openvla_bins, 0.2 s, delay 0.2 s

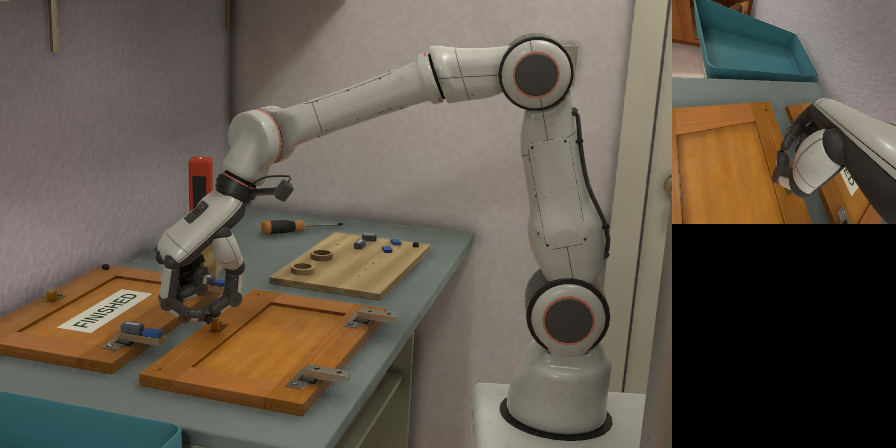R -198 145 1463, 10 94 33, -91 22 -35, 0, tips 25 52 155, 27 79 156, 9 62 97, -14 58 86, -31 57 78. Camera 1391, 3 -96 -26

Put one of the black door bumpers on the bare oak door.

112 134 106 128 125 125 0 128 128 128 128 128 128 128 128 128 128 128 128 128 128 128
